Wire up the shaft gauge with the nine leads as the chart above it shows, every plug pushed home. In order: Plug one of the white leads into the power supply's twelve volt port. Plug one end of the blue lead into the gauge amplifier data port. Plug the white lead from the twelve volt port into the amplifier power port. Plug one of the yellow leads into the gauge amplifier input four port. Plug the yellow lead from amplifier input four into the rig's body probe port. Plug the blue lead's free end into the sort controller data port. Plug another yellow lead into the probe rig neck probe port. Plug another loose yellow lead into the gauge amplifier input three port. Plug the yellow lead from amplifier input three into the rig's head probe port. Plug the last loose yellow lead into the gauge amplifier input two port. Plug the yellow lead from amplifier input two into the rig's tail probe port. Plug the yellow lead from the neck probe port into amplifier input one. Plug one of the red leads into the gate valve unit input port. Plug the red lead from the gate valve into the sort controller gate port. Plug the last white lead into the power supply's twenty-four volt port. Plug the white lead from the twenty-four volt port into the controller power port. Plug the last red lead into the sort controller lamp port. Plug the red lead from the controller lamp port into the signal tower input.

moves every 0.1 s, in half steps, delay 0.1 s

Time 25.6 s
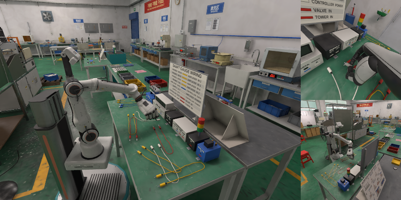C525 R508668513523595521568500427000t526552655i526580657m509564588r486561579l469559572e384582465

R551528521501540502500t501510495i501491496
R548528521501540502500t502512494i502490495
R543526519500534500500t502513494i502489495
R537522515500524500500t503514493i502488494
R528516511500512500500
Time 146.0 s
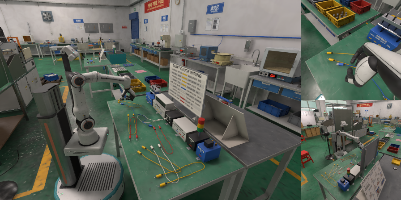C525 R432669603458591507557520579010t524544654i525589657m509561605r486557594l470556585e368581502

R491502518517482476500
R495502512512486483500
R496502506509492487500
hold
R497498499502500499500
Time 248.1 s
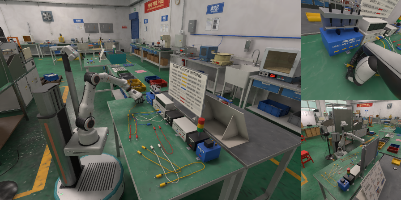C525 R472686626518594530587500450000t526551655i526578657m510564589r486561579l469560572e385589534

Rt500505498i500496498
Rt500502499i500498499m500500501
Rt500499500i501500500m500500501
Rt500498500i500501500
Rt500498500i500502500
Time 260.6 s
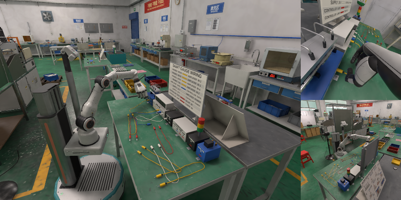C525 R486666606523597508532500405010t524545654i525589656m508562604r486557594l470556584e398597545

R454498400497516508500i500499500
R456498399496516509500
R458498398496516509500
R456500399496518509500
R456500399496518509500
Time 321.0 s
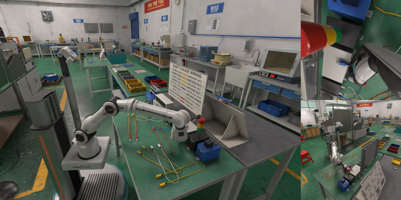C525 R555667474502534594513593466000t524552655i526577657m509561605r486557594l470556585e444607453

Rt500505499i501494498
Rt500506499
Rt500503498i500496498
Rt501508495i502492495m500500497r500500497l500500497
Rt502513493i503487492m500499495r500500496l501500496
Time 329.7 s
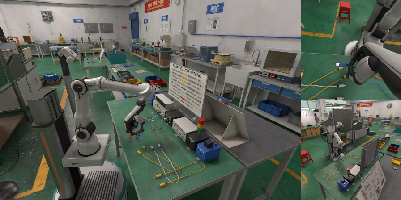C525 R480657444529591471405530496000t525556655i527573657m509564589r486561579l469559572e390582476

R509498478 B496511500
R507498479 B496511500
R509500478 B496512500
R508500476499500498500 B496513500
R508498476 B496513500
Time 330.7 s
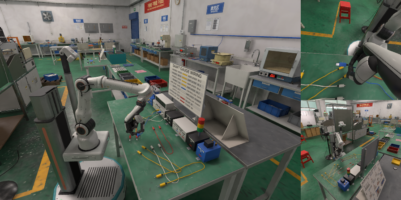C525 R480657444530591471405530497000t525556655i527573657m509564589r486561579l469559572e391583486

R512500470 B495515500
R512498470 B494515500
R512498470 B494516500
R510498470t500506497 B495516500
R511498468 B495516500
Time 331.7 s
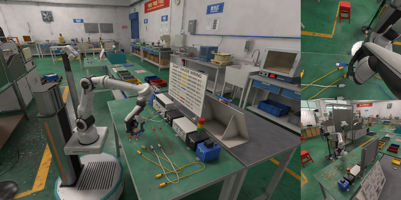C525 R480657444530591471405530497000t525556655i527573657m509564589r486561579l469559572e394586499

R512498467 B494517500
R512498467t500507497i501493496 B494516500
R512500470t500506498i501494497 B495516500
R512498470 B495516500
R512498470t500506497i501493496 B494516500
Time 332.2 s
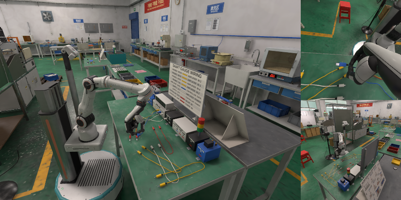C525 R481657444530591471405530497000t525556655i527573657m509564589r486561579l469559572e396588505

R511498468i501494496 B494516500
R509498469 B494516500
R511498472i501493496 B495516500
R511498472i501494497 B495515500
R512498471 B495515500
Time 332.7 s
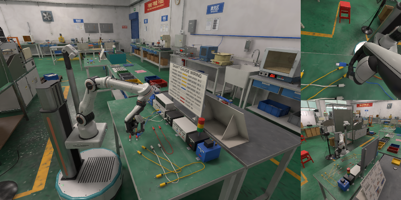C525 R480657444530591471405530497000t525556654i527573657m509564589r486561579l469559572e398591509

R511498472i501493496 B495514500
R511498472i501494497 B495514500
R509498473 B495514500
R507498474i501493496 B495514500
R508498476i501494497 B495513500
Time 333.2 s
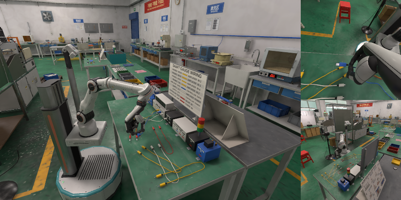C525 R480657444530591471405530497000t525556655i527573657m509564589r486561579l469559572e399594513

R509498478 B495512500
R509498478 B496512500
R507498479 B496512500
R507496479 B496511500
R505498479i501493496 B496510500
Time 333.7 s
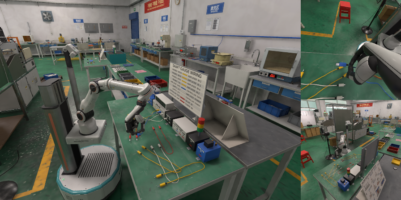C525 R480657444530591471405530497000t525556655i527573657m509564589r486561579l469559572e401598516

R506498481i501494497 B497510500
R505498484 B497509500
R506498486 B497508500
R504498485 B497508500
R503498487 B498507500
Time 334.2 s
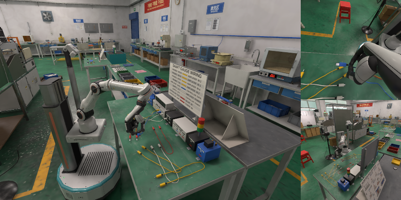C525 R480657444530591471405530497000t525556655i527573657m509564589r486561579l469559572e402601518

R504496489 B498506500
R504498489 B498506500
R502498490 B498506500
R501498493 B498505500
R502498495 B498504500
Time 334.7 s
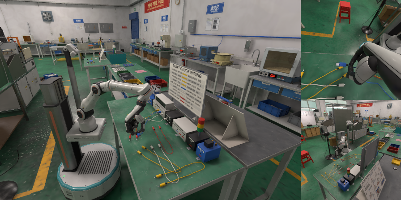C525 R480657445530591471405530497000t525556655i527573657m509564589r486561579l469559572e403603519

R500498496
R500498496 B500502500
hold
hold
hold
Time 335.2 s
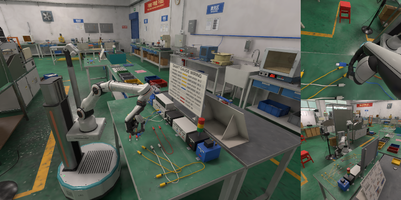C525 R480657445530591471405530496000t525556655i527573657m509564589r486561579l469559572e403604519

hold
hold
R485500505500504500500
R470504508500508500500
R454510512501512497500
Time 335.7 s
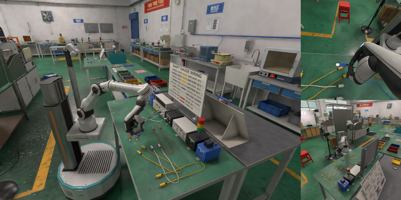C525 R478658445529591470405530499000t525556655i527573657m509564589r486561579l469559572e401602520

R446514513500514496500i501493496
R443518515500514496500t501508496i502492495
R445522516502512495500t501509496i502491495
R447526515504510494500t501510495i502489494
R451526513504508494500t501511494i502488493
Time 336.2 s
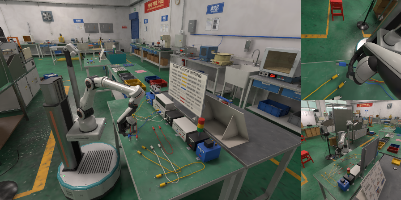C525 R464664449531589466407536510000t525557654i527573656m509564589r486561579l469559572e387592526

R453528513503506492500t501512494i502487493
R453534513503504487500
R453540513503504483500
R457542513502502481500
R468546512502500481500i497489493
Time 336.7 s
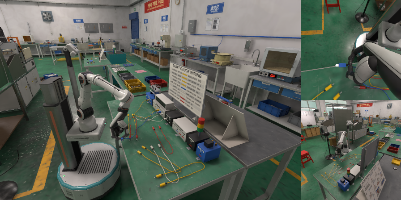C525 R452674452542584466414548514000t527556654i533571657m509564589r486561579l469559572e373585532

R477548512500500482500
R485546510499498485500t500513494
R490542507498496487500
R495532503499494489500
R497522504501496493500
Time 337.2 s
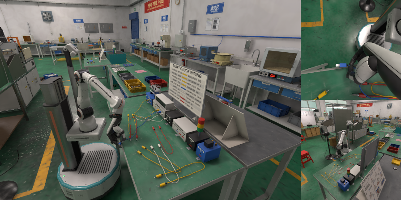C525 R450686454554577466421560512000t525556654i527572657m509564589r486561579l469559572e365583536

R497510504501498497500
Rt501511495i502490494
R500502500
Rt501507497i502493496m500500502r500500501l501500501
Rt500504498i501496498m500499504r500499503l501499503
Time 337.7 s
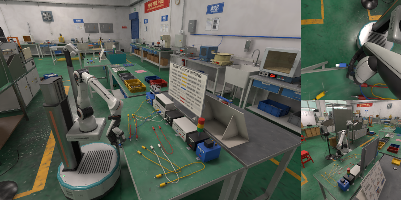C525 R449687454555576466422562511000t525556654i527572656m509564589r486561579l469559572e365583537

Rm500499506r500498505l501498504
Rm500499506r500498505l501498505
Rm500499505r500498504
Rm500499504r500499503l501500503
hold
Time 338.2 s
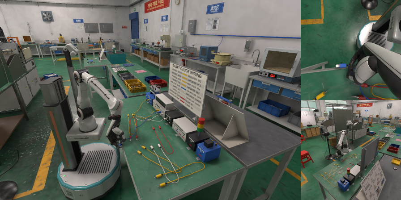C525 R449687454555576467422561511000t525556654i527572656m509562597r486558586l470557578e365583537

Rl501500501
Rr500500501
hold
hold
hold
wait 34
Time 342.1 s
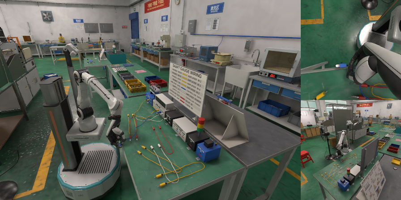C525 R449687454555576467422561511000t525556654i527572656m509562598r486558588l470557579e365583537

hold
hold
hold
hold
hold
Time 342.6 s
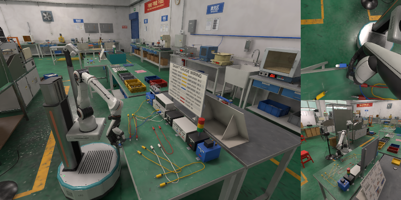C525 R449687454555576467422561511000t525556654i527572656m509562598r486558588l470557579e365583537

hold
hold
hold
hold
hold
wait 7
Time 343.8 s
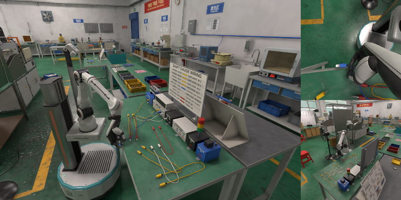C525 R449687454555576467422561511000t525556654i527572656m509562598r486558588l470557579e365583537

hold
hold
hold
hold
hold
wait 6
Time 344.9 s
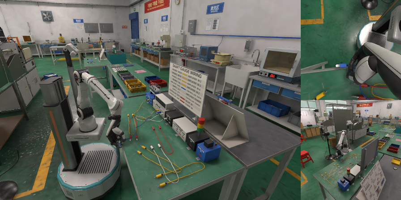C525 R449687454555576467422561511000t525556654i527572656m509562598r486558588l470557579e365583537

hold
hold
hold
hold
hold
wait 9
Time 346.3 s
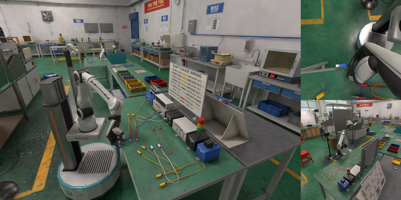C525 R449687454555576467422561511000t525556654i527572656m509562598r486558588l470557579e365583537

hold
hold
hold
hold
hold
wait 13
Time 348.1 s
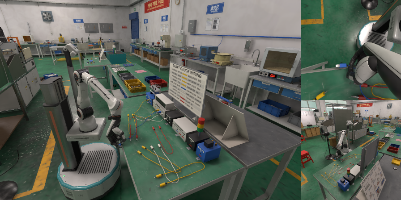C525 R449687454555576467422561511000t525556654i527572656m509562598r486558588l470557579e365583537

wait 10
Rm499500501
Rt500502499i500499499m499500502r500500501l500500501
Rt500495500i499508500m500500503r500500503l500500502
Rt500488502i498516500m500499505
Rt500488500i497517500m500500503r500500503l500500502
Rt500491500i498512500m500500503r500500503l500500502
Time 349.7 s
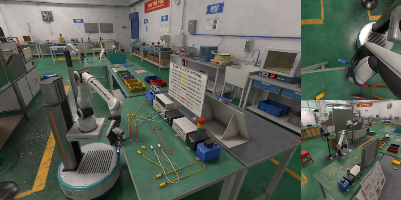C525 R449688454555576467422561511002t525548655i526583656m509561602r486558590l470557581e365583537

Ri499505500m500501503l500500502
Rt500499500i500501500r500499502l500499502
Ri500499500l501499501
Rl501499501
hold
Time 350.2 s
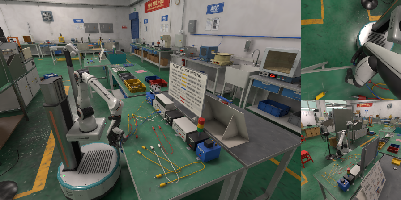C525 R449688454555576467422561511013t524542655i525591657m509562606r486557594l470556584e365583536

R495492503
R488484508
R485478510
R483478511
R486484498500496491500
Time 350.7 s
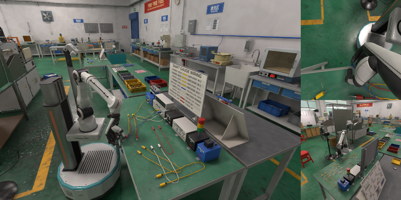C525 R447684456555576467422561511013t524542655i525591657m509562606r486557594l470555584e362582539

R487492484498492479500
R487496475499488471500
R487496473498488470500
R487498473497488468500
R487496475498488470500
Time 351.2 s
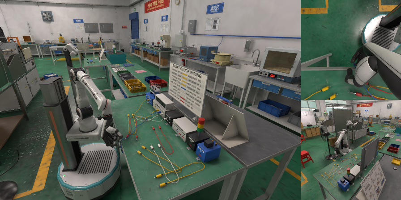C525 R445682450575559472439579503013t524542655i525591657m509562606r486557594l470555584e354581544

R488496481498492479500
R494498492497496490500
hold
hold
hold
hold
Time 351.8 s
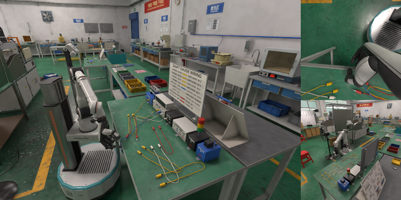C525 R444681448582551474447585500013t524542655i525591657m509562606r486557594l470555584e352581546

hold
hold
R501500502
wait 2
R491506500513500496500
R482514500527502491500
R477522498538502487500
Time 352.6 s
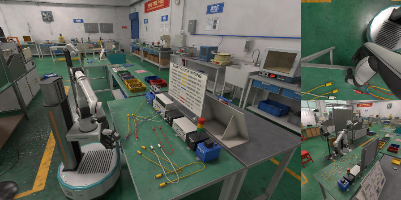C525 R443682448582551476448585503013t524542655i525591657m509562606r486557594l470555584e353581545

R475526499548500485500
R473530500554500482500
R477530503553502480500
R484532504553502480500
R488532504554502482500
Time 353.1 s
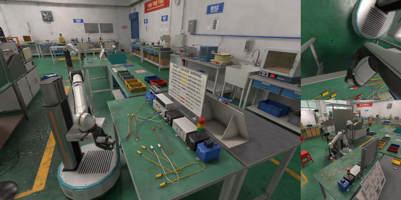C525 R437689450590543497463581546013t524542655i525591657m509562606r486557594l470555584e360585524

R492534506554504487500
R496534509555506493500
R500536513555506499500
R503536514555506502500
R504536518555508502500
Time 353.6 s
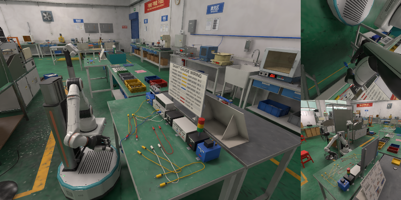C525 R436698453593534511472549582013t524542655i525591657m509562606r486557594l470555584e364596500

R504536521555510502500
R505534522548508503500
R505530520541506502500
R506524517534504501500
R506518513523504502500
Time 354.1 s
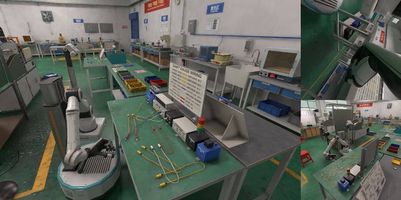C525 R437706458594530519478507597013t524542655i525591657m509562606r486557594l470555584e368609485

R504506507511502499500
R500502504
R498500501
hold
hold
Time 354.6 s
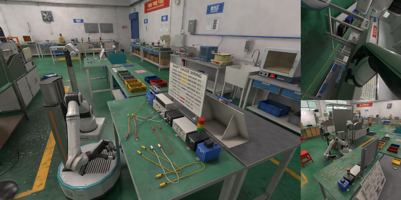C525 R438708459594528520479500598013t524542655i525591657m509562606r486557594l470555584e368610484

R504500500502496495500
R511504499504492487500
R516508496506488477500
R521508496508484471500
R521508496509484473500
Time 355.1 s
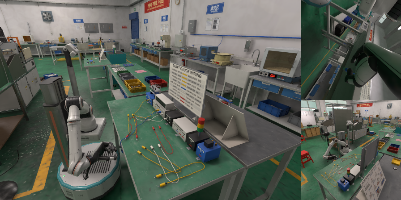C525 R440708459595516528472499596013t524542655i525591657m509562606r486557594l470555584e370616479

R519508497508486476500
R514506497505490479500
R511504499503494487500
R504500500501498493500
hold
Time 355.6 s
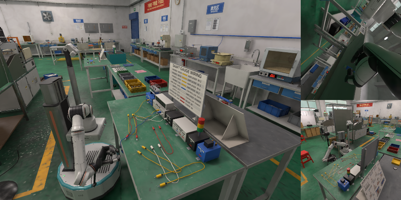C525 R444709458592498538462500592013t524542655i525591657m509562606r486557594l470555584e376631472

R500498500
hold
hold
R503498505505502502500
R506496508513504503500
R512496510517504503500
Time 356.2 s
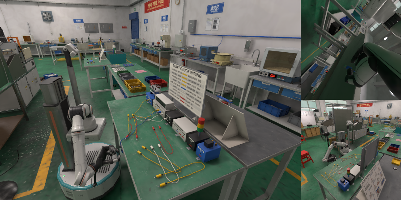C525 R445709458593497537463497593013t524542655i525591657m509562606r486557594l470555584e376631471

R515494513519504502500
R517494512516504501500
R518494509
R517492507
R514492506500500500500
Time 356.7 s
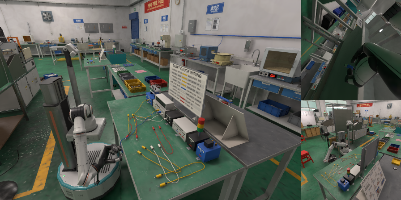C525 R449707460594494533466485593013t524542655i525591657m509562606r486557594l470555584e378632472

R509494504
R506496504
hold
R501498502
hold
